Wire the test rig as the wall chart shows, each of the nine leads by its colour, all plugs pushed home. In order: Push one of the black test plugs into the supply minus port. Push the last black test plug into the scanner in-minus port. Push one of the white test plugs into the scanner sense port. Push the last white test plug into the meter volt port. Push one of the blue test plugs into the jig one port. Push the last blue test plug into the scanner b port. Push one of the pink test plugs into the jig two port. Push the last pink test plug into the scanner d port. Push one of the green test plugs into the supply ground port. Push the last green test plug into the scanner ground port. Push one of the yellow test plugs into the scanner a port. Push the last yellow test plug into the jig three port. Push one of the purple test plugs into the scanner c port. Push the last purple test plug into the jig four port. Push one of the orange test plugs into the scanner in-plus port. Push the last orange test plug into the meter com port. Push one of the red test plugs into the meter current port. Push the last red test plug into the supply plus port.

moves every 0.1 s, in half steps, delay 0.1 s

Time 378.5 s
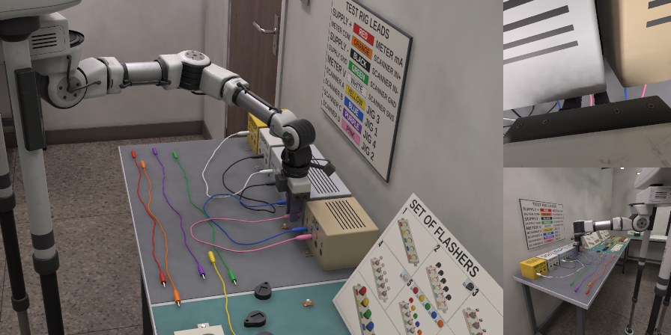C528 R536726610501600500525500403019e468650667

R474462496500486500500
R461474505500480500500
R449482522500472500500
R442488545500466500500e454486555
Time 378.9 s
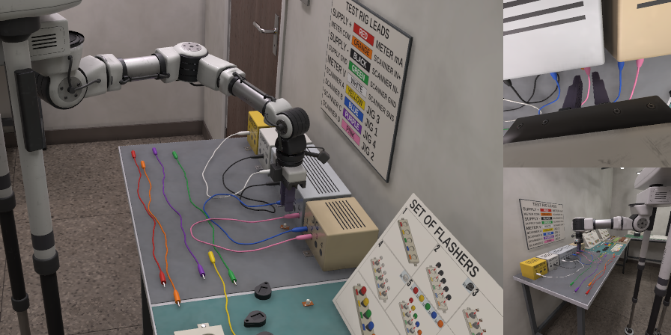C528 R531718610501600501534500406019e465646671

R436496566499464501500e437488565
R433500579499462501500e429492568
R434500583499462501500e422492567
R433504585499462501500
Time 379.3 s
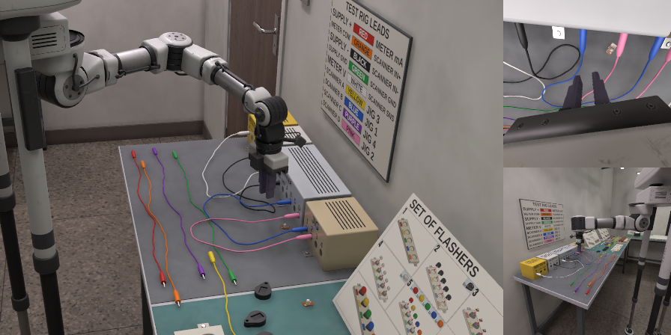C528 R518716623501600501557500418019e453643684

R434498586500462500500
R433502585501462501500e412492551
R434502583500462503500e411490544
R434502583499464501500e405490538
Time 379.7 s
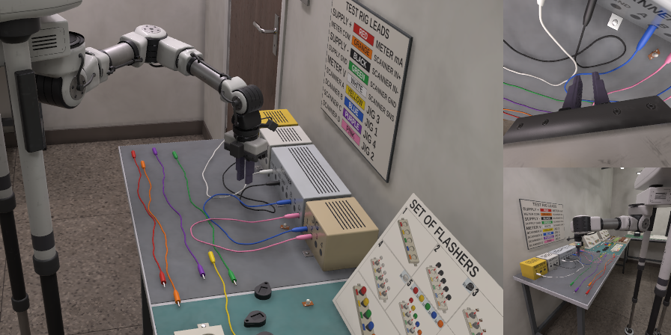C528 R504717640501600501577499437019e434643696

R434502583500464500500
R434500583501462501500
R434500583500462503500
R436500585499462501500e402492515
